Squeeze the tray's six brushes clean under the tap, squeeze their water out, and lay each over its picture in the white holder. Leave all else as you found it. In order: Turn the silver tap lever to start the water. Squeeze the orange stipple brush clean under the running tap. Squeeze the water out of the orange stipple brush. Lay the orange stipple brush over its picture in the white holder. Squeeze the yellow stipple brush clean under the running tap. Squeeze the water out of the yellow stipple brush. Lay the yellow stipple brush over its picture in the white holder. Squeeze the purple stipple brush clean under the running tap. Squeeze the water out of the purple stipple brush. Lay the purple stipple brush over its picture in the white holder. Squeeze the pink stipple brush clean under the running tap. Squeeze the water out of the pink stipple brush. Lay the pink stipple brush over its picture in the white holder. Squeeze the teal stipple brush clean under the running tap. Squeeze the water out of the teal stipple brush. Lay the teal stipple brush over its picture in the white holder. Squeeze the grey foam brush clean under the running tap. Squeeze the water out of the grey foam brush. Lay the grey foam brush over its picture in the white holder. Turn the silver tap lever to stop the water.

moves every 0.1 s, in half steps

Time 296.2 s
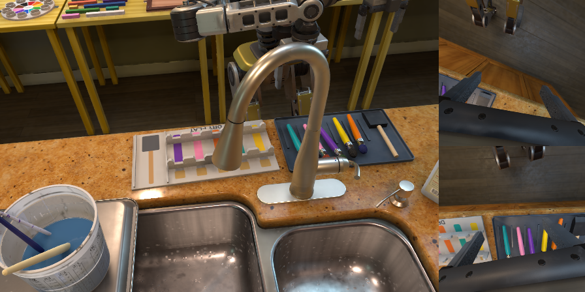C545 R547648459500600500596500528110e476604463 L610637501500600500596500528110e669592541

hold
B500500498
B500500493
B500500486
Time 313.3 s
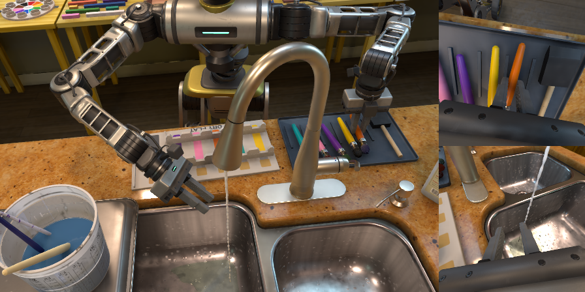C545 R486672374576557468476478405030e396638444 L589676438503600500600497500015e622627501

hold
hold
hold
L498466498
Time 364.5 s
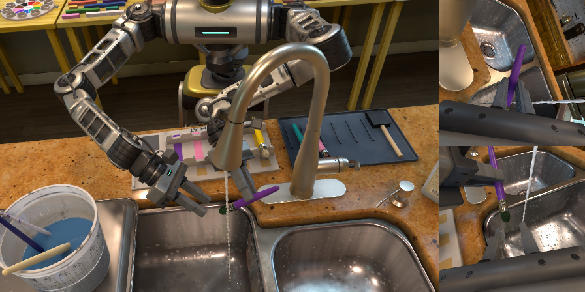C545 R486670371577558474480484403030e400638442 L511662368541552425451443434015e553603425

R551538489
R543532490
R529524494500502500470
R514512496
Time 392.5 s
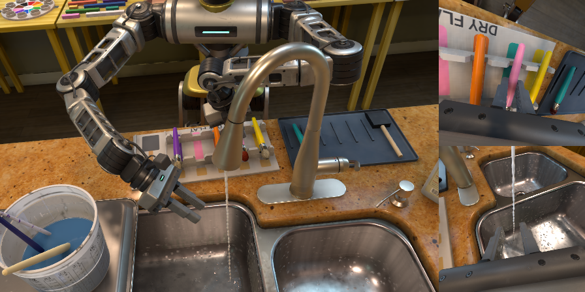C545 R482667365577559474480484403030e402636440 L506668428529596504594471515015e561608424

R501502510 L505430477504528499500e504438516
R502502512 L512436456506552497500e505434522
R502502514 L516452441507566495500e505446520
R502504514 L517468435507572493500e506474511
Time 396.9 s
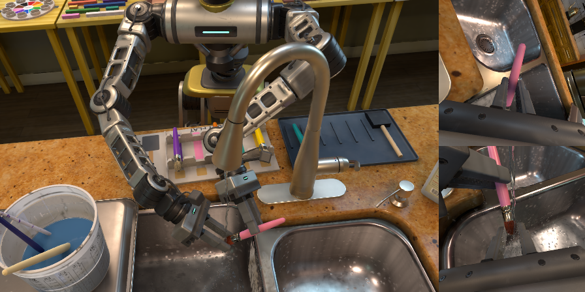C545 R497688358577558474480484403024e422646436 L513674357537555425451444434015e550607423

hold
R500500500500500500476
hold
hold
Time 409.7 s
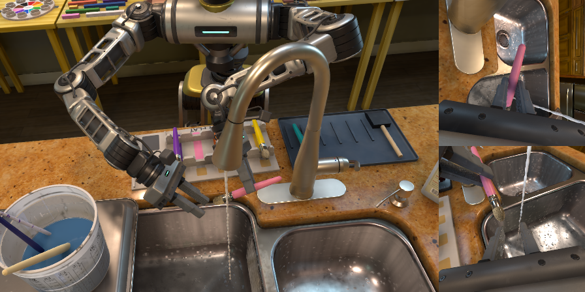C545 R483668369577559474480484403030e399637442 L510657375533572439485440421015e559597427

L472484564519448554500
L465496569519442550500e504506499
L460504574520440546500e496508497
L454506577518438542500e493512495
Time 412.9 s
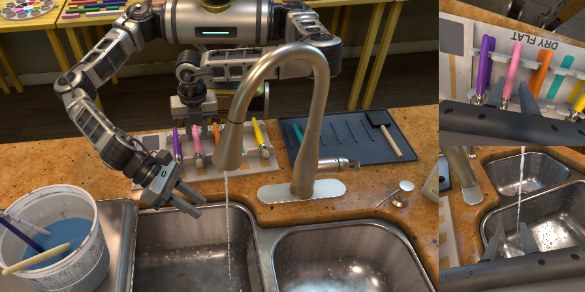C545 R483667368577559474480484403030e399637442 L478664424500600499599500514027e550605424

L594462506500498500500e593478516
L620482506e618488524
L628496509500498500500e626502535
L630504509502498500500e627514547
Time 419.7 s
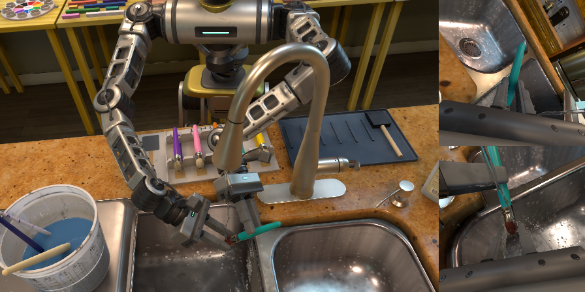C545 R498688359578560480477498403024e425645435 L511672355530544415435444448015e553610423

R498500498
hold
hold
hold
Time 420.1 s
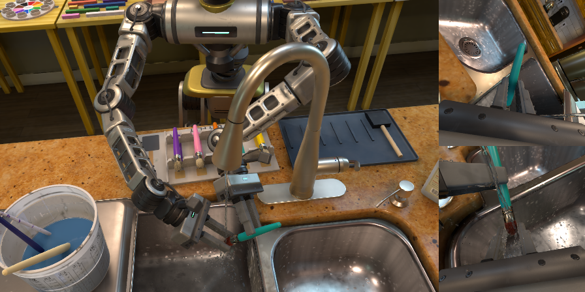C545 R497688359577560480477497403024e425645435 L511672355530544415435444448015e553610423

R500500500500500500476
hold
hold
hold
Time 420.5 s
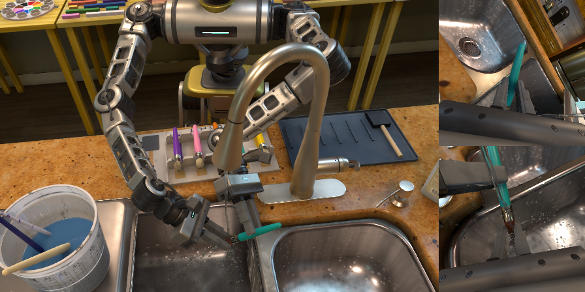C545 R497688359577560480476497403012e425645435 L511672355530544415435444448015e553610423

R502498500500500500512
hold
hold
hold
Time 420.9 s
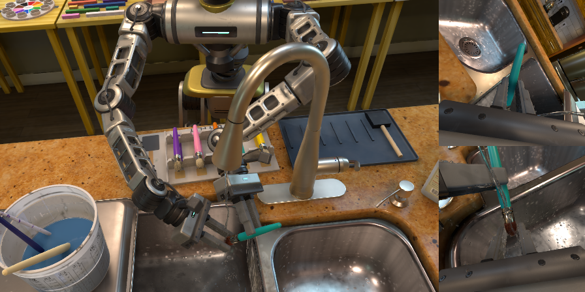C545 R498688359577560480477497403024e425645435 L511672355530544415435444448015e553610423

R498500500500500500476
hold
R500500500
hold
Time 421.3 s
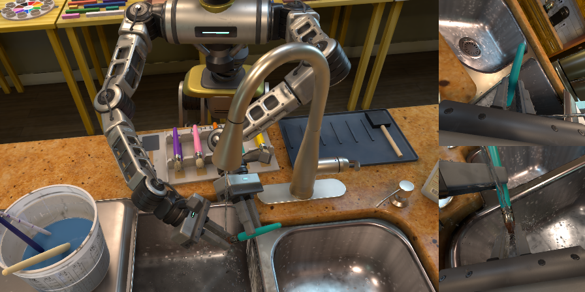C545 R497688359577560480477497403012e425645435 L511672355530544415435444448015e553610423

R500500500500500500512
hold
hold
hold
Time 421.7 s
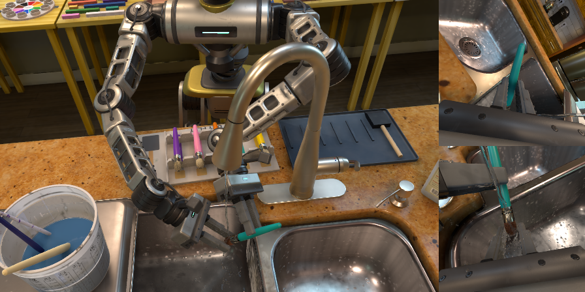C545 R497688359577560480477497403024e425645435 L511672355530544415435444448015e553610423

R500500500500500500476
hold
hold
hold
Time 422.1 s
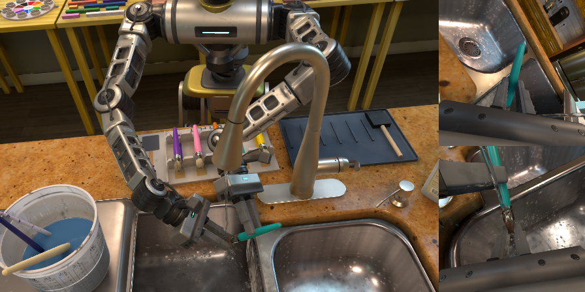C545 R497688359577560480476497403012e425645435 L511672355530544415435444448015e553610423

R502500500500500500512
hold
R500500500
hold
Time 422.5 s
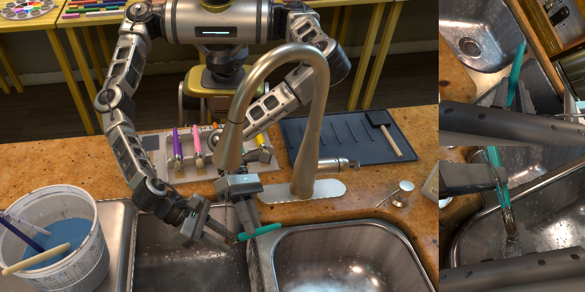C545 R498688359577560480477497403024e425645435 L511672355530544415435444448015e553610423

R498500500500500500476
hold
hold
hold
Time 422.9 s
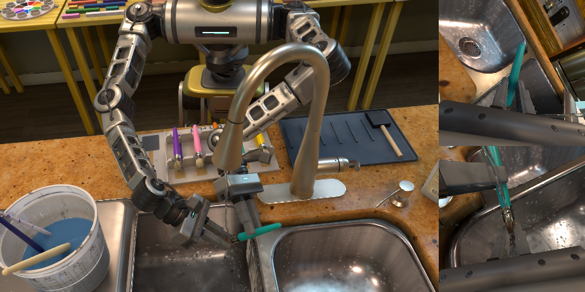C545 R497688359577560480477497403012e425645435 L511672355530544415435444448015e553610423

R502500500500500500512
hold
R500500500
hold
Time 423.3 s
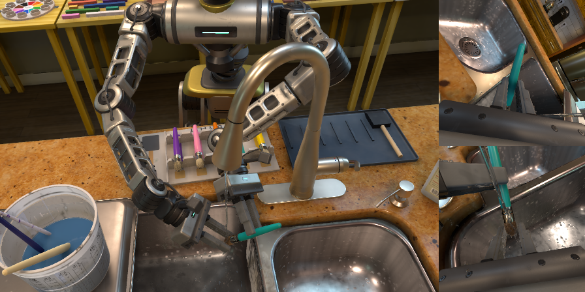C545 R498688359577560480477497403024e425645435 L511672355530544415435444448015e553610423

R498500500500500500476
R500500500
hold
hold
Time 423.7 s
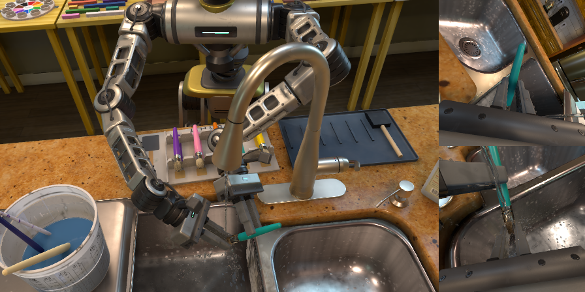C545 R497688359577560480477497403012e425645435 L511672355530544415435444448015e553610423

R502500500500500500512
hold
R500500500
hold
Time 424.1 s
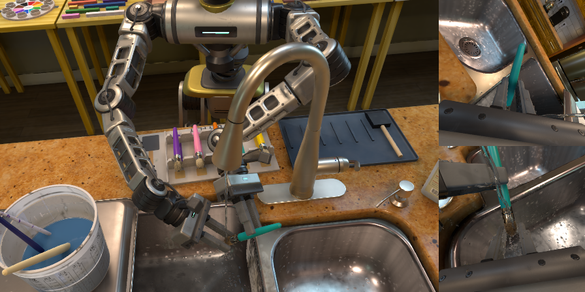C545 R498688359577560480477497403024e425645435 L511672355530544415435444448015e553610423

R498500500500500500476
hold
hold
hold
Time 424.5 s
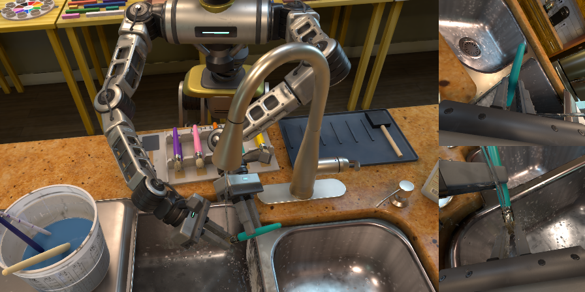C545 R497688359577560480477497403012e425645435 L511672355530544415435444448015e553610423

R500500500500500500512
hold
hold
hold
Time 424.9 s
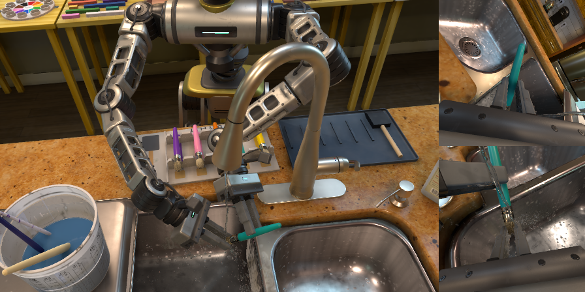C545 R497688359577560480477497403012e425645435 L511672355530544415435444448015e553610423

hold
hold
R500500500500500500476
hold
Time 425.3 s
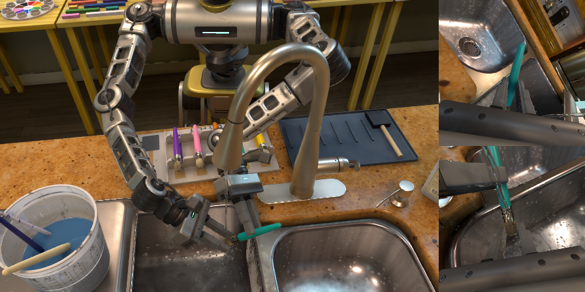C545 R497688359577560480477497403016e425645435 L511672355530544415435444448015e553610423

hold
hold
R502498500500500500512
hold
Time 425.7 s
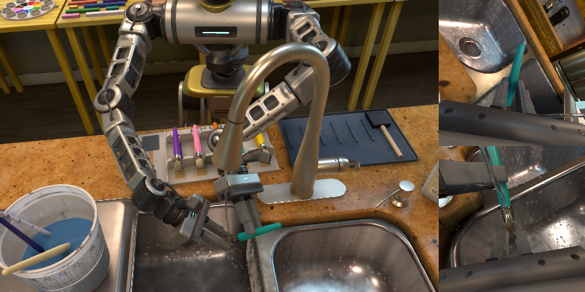C545 R497688359577560480477497403024e425645435 L511672355530544415435444448015e553610423

R500500500
hold
R500502500500500500476
R500500500
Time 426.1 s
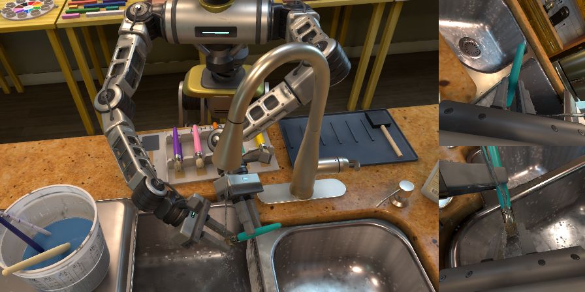C545 R497688359577560480477497403014e425645435 L511672355530544415435444448015e553610423

hold
hold
R500498500500500500512
hold
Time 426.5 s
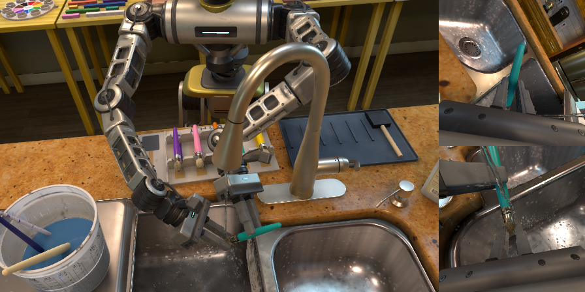C545 R497688359577560480477497403024e425645435 L511672355530544415435444448015e553610423

hold
R500502500
R500502500500500500476
hold
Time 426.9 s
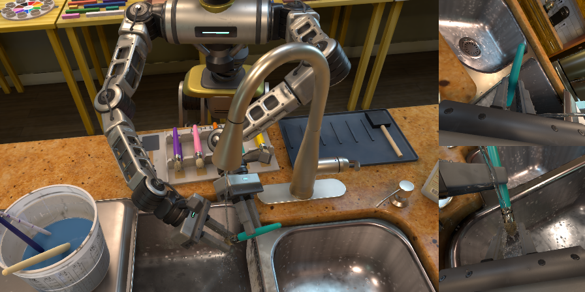C545 R497688359577561480477497403014e425645435 L511672355530544415435444448015e553610423

hold
hold
R500498500500500500512
hold
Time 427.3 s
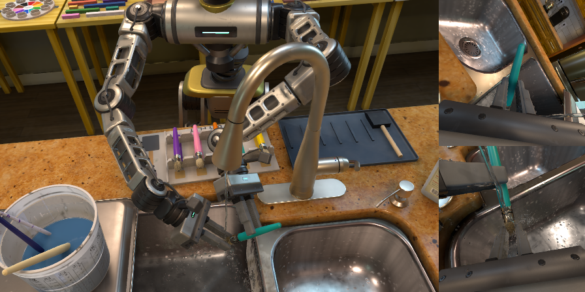C545 R497688359577560480477497403024e425645435 L511672355530544415435444448015e553610423

R500500500
hold
R500502500500500500476
hold
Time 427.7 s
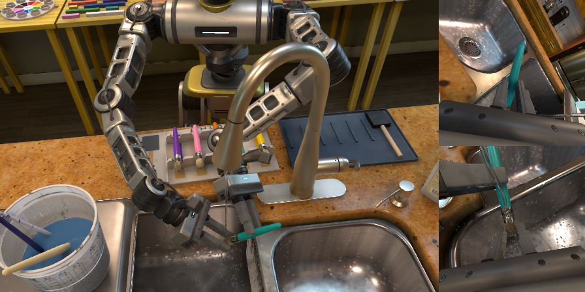C545 R497688359577561480476497403013e425645435 L511672355530544415435444448015e553610423

hold
hold
R500498500500500500512
hold
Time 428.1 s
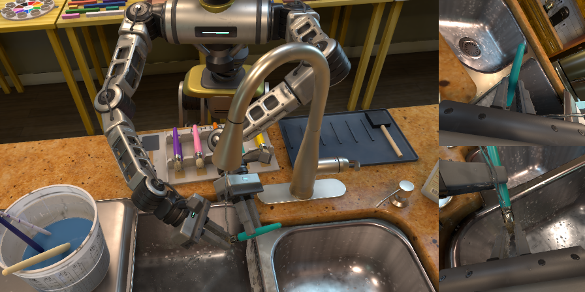C545 R497688359577560480476497403021e425645435 L511672355530544415435444448015e553610423

R500500500
hold
R500500500500500500476
hold
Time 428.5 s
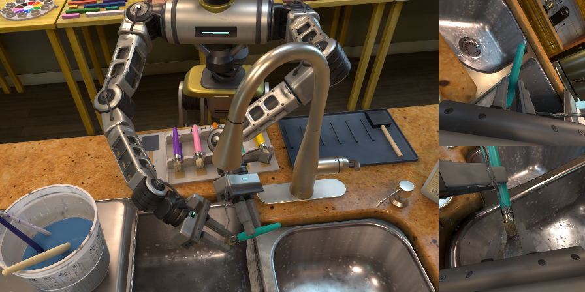C545 R497688359577560480476497403019e425645435 L511672355530544415435444448015e553610423

hold
hold
R500490512 L498492512
R496474533 L495474535
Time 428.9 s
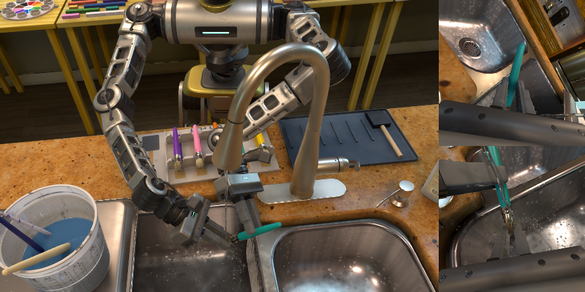C545 R497688359577561480476497403012e423645435 L511672356530544415435444448015e553610423

R492462547 L491462550e505464507
R493462549 L491464550
R495474535500500498512 L493476535
R500488516 L498490516
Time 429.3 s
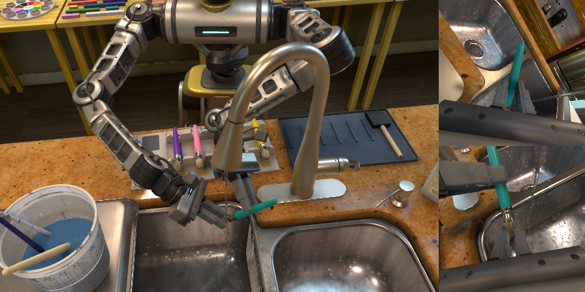C545 R496680369577560479476497403021e410642438 L510665365530544415435444449015e554603425

hold
hold
R498500500502500500476 L500498498
hold
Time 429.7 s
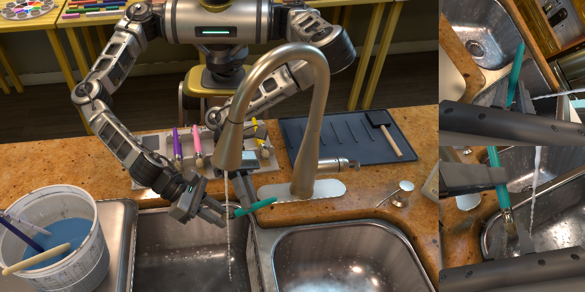C545 R496680369577560479476498403013e410642438 L510664366530544415435444448015e554603425

hold
L500500500
R500500500500500500512
hold
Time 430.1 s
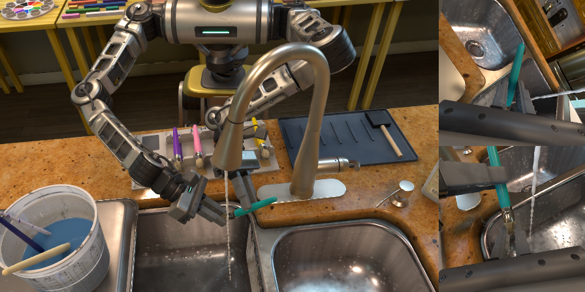C545 R496680369577560479476498403021e410642438 L510664366530544415435444448015e554603425

hold
hold
R500500500500500500476
hold
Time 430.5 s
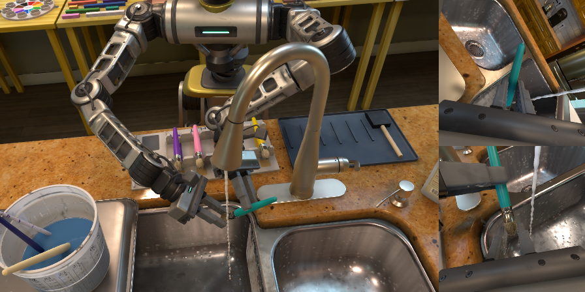C545 R496680369577560480476498403013e410642438 L510664366530544415435444448015e554603425

hold
hold
hold
hold
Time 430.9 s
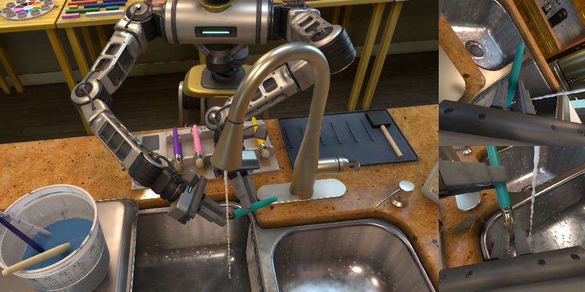C545 R496680369577560480476498403012e410642438 L510664366530544415435444448015e554603425

R502500500500500500512
hold
R500500500
hold
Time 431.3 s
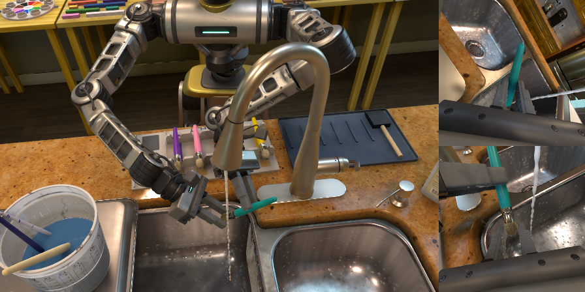C545 R496680369577560480476498403024e410642438 L510664366530544415435444448015e554603425

R498500500500500500476
hold
hold
hold
